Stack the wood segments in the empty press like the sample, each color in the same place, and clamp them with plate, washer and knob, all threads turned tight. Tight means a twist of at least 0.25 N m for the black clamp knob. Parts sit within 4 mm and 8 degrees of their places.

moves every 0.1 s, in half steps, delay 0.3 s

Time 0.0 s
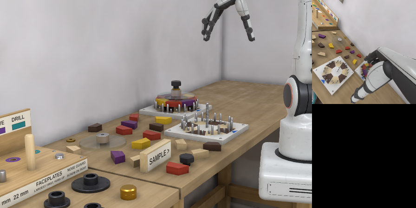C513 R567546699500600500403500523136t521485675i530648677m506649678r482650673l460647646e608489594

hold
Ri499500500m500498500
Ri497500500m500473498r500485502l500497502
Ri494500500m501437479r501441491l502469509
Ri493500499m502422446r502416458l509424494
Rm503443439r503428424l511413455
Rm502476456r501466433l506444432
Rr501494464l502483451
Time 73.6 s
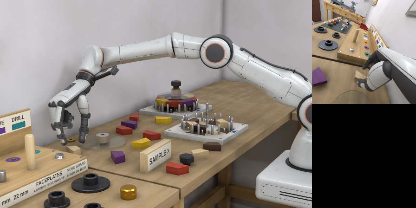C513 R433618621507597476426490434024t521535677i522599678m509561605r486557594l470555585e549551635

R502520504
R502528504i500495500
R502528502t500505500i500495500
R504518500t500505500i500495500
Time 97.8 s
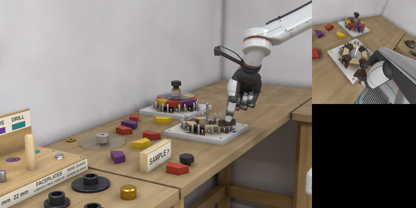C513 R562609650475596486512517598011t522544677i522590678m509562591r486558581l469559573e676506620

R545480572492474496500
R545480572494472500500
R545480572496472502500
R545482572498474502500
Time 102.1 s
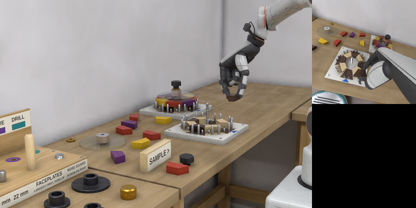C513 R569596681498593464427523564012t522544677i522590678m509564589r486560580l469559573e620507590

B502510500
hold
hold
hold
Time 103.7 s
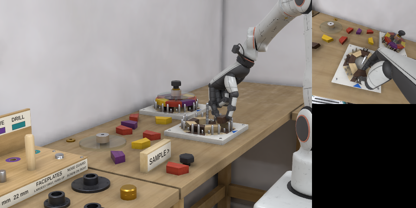C513 R560613672498593464428523565012t522544677i522590678m509564589r486560580l469559573e608507583

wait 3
R502498500
Rt499515496i502484495r500501499
hold
hold
R500494500
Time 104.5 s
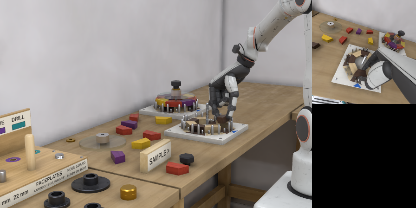C513 R560613672498593464428523565012t522544677i522590678m509564589r486560580l469559573e608507582

R500490500
R500484498
R500478498
R500476498
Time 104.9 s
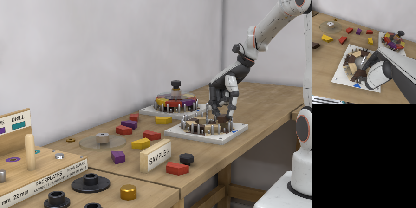C513 R560612672498593464428523565012t521544676i521590678m509564589r486561580l469559573e608507582

R502476502
R511472516
R524468533498500500500
R543478556
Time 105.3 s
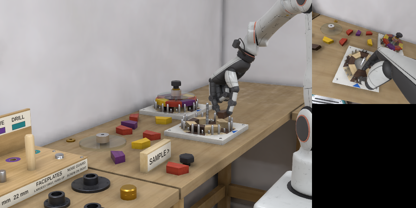C513 R560608672498594465428523565012t521544676i521590678m509564589r486561580l469559573e609507581

R558494575496500498500
R564516585
R564534587496500498500
R560550579496500498500t501515496
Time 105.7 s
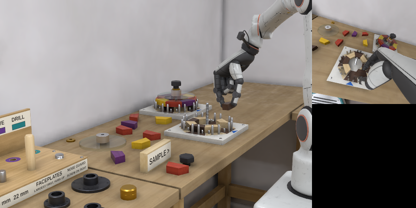C513 R567603681498593464428524565012t521544676i521590678m509564589r486561580l469559573e609508585

R556558575496500498500
R547558562
R536552548
R523536529502500500500
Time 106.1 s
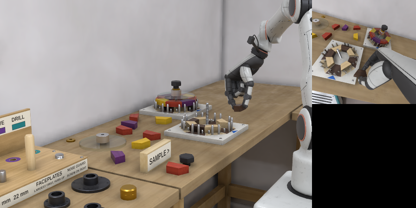C513 R580611700499592460428527564012t521544676i521590678m509564589r486561580l469559573e611515605

R513524517
R504510506
hold
hold
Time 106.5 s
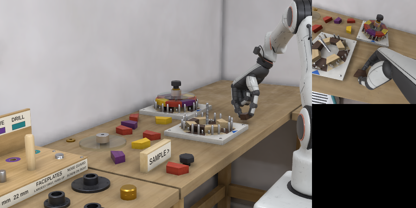C513 R587621709499591458428528563012t521544676i521590678m509564589r486561580l469559573e613524619

hold
hold
R500500498
R500504498
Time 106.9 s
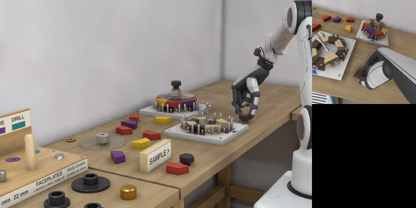C513 R587622710499591459428528564012t521544676i521590678m509564589r486561580l469559573e613524619

R500510498
R500510496
R500510496
R500508498
hold
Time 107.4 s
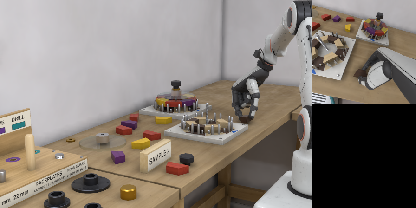C513 R587624710499591459428528563012t521544676i521590678m509564589r486561580l469559573e613525620

R500498498
Rt501516496i502486496
hold
hold
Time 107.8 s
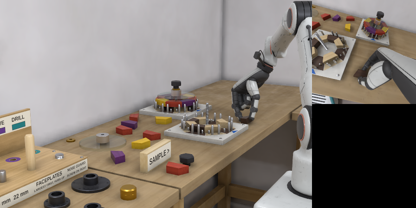C513 R587625710499591459428528564013t521543677i522589678m509564589r486561580l469559573e613525620

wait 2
R500496498t501509498i501492498
Rt500501500i500499500
R500494498t500499500i500501500
R500492498t500498500i500501500
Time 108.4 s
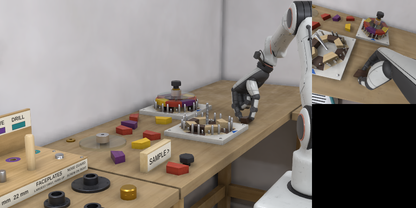C513 R587625710499591459428528564013t521543677i522589678m509564589r486561580l469559573e613525620

R500486498t500498500i500502500
R500480498t500498500i500502500
R500466498t500493500i500507500m500500503r500498503l500499502
R500460498m500498510r500497509l500499505
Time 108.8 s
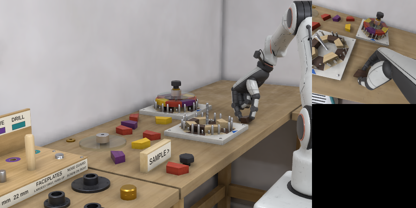C513 R587624710499591459428528564016t521541677i521591678m509564589r486561580l469559573e613525620

R500470498i500505500m500499507r500499507l500498504
Rm500499510r500499504l501498508
Rm499499507r500500503
Rm499499507l501499505
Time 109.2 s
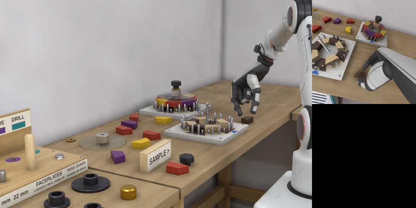C513 R587618710499591460428528564024t521535677i522597678m509563593r486558583l469558575e613524618

Rm500500503r500500503l501500502
Rm500501502r500500503l501500502
R498498496r500500503
Rm500500501r500500503
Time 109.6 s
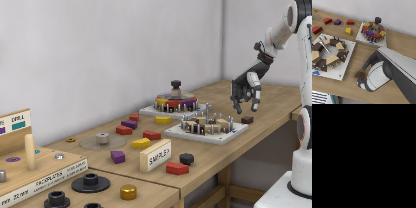C513 R587617710499591459428528564026t521533677i522599678m509561603r486558589l469556582e613523618

Rm500500501r500499502
hold
hold
R508516494515508513500t501506500i500494500
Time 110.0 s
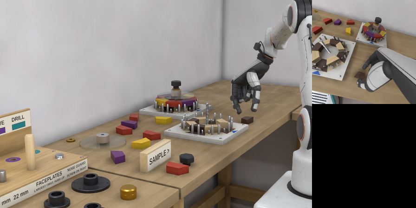C513 R587617710499591459428528564026t521533677i522599678m509562605r486558593l470556584e613523618

R516534493525516527500
R518538493519514519500t500506500i499494500
R510532498508506508500t500505500i500494500
R500518498t500505500i500494500
R500506498t500505500i501493500
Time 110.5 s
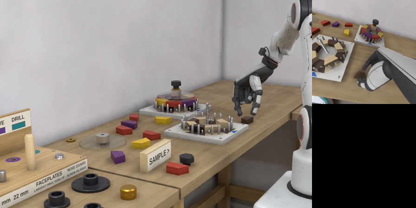C513 R588620710488594468429515569020t522537677i522595678m509562605r486557594l470556584e616520614

Rt500502499i500496499
Rt500508497i501491497m500500497r500501497l500500498
Rt501514496i502486495m500499495r500500496l500500496
Rt501516496i502485496r500500496l501500496
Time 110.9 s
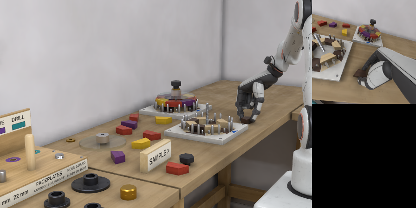C513 R589625710484595471431510571013t522542677i522590679m509562605r486557594l470556584e617520613

Rt501516496i502486496m500500495r500500496l501501496
Rm500500495r500500496l501501496
R498496498r500501496
R496486494m500500496r500501496l500501497
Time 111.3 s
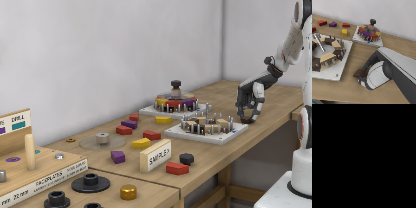C513 R589625710484595471431510572011t522542676i522589678m509561601r486557590l470556581e617520613

R491472486500500498500m500500496r500501496l500501497
R474454467498498496500
R455442446496496494500m500500496r499501497l500501497
R443438429496494492500
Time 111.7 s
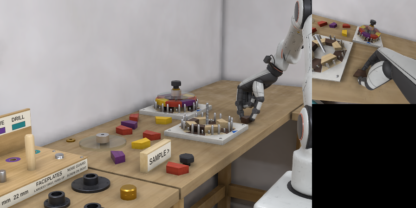C513 R589623709485595471431510572012t522542676i522589678m509562596r486558585l470558576e617520613

R432442415494492492500m500501497r499502498l500501498
R424458407492490490500
R422478406492490490500m500502498r500502498
R428504413492492492500
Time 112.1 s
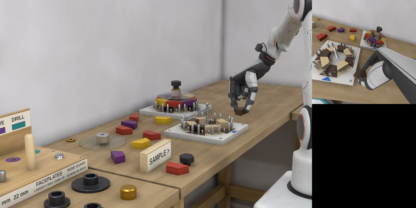C513 R579612697490595469429515569012t522542676i522589678m509562591r486559581l469559573e613513601

R441522427494494494500
R460528448
R479522471496498500500
R494512490
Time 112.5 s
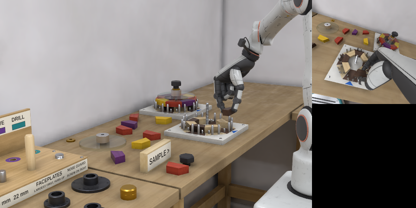C513 R564609677499593464427523564013t522542676i522589678m510564589r486560580l469559572e609508587

R498504498
hold
hold
R502500498
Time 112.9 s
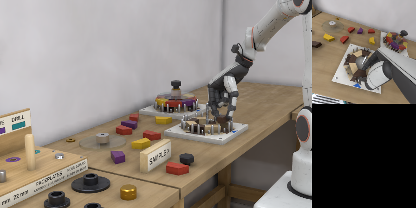C513 R560613672500593462426525562013t522542676i522589678m510564589r486560579l469559572e608508584

R502504498
R500508500
R500510500500502500500
R500510500
R498506500
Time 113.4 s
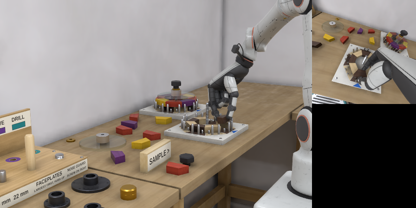C513 R560614672500593462426525562013t522542676i522589678m510564589r486560579l469559572e608508585

R494504502502500500500
R492502504
R492504504
R496506502
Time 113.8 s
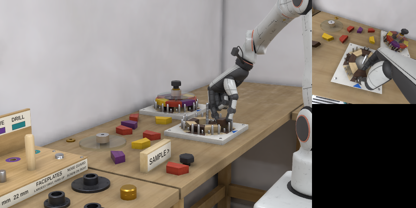C513 R560616672499593462427525563013t522542676i522589678m510564589r486560579l469559572e608508586

R500510500
R502510498
R502510498
R502508498
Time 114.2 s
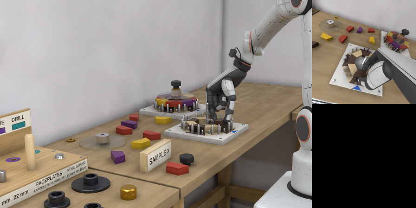C513 R558617673500593463427525563013t522542676i522589678m510564589r486560579l469559572e607508587

R502508498
R502506498
hold
hold
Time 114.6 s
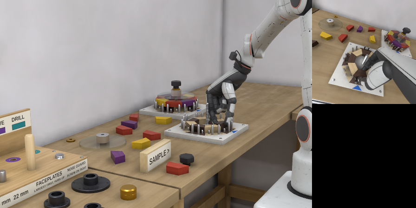C513 R558619673499593463427525563013t522542676i522589678m510564589r486560579l469559572e607509588

R500500500492498502500
R500500504476496507500
R500498508472496509500
hold
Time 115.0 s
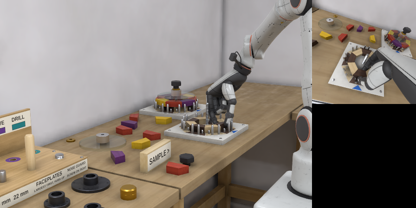C513 R558620673499593463427525563012t522543676i522589678m510564589r486560579l469559572e607509588

R500500500494498502500
R500502496
R502504498
R504508498
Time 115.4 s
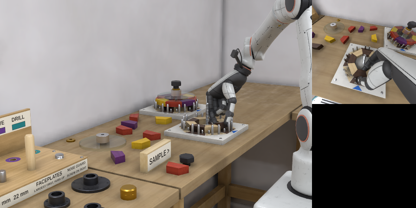C513 R558620673496586450424530557012t522543676i522589678m510564589r486560579l469559572e606512597

R504512496
R500498500500500500500
R500498498
hold
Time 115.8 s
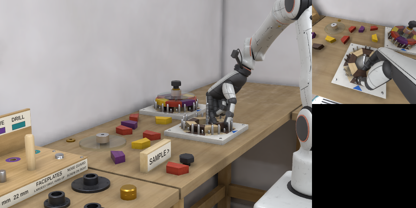C513 R558620673496586449423530557013t522542676i522588678m510564589r486560579l469559572e606512598

hold
hold
hold
hold
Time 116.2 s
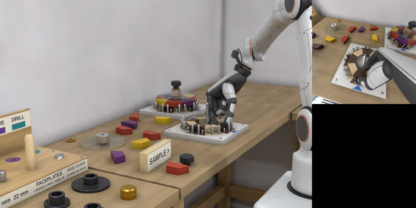C513 R558620673496586449423530557013t522542676i522589678m510564589r486560579l469559572e606512598

R500496498500502498500
R498494498
R498494498502502498500
hold
R500498500500500500500
R502504500
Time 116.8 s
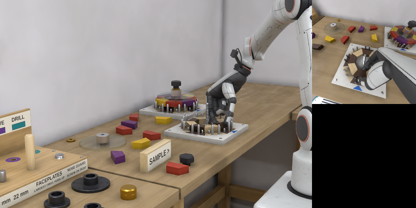C513 R558620673496586449424531557013t522542676i522589678m510564589r486560579l469559572e606512598

R502508498
R502510496
R504512496
R506514496t499515496i502486496
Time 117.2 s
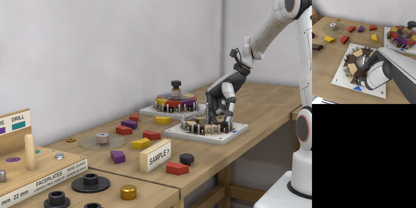C513 R558620673497586449425531558013t522542676i522589678m510564589r486560579l469559572e606512597

R500498498
hold
hold
hold
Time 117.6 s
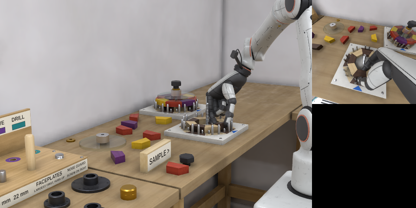C513 R558620673496586450424530558013t522541677i522587678m510564589r486560579l469559572e606512598

hold
hold
R500498500
R500494500t501516496
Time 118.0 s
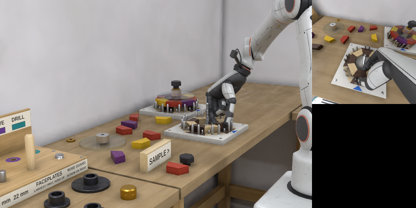C513 R558620673496586450424531558013t521542676i522588678m510564589r486560579l469559572e606512597

R498492500
hold
R500500500
R502504498
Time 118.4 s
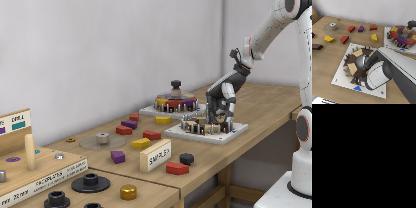C513 R558620673497586449425531558013t521542676i522588678m510564589r486560579l469559572e606512597

R502506498
R504508496
R506510496
R506512496
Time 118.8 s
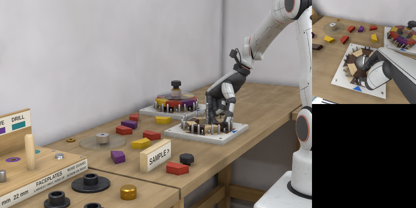C513 R558620673497586449425531558013t521542676i522588678m510564589r486560579l469559572e606512598

R500498500500500500500
hold
R500500498
hold
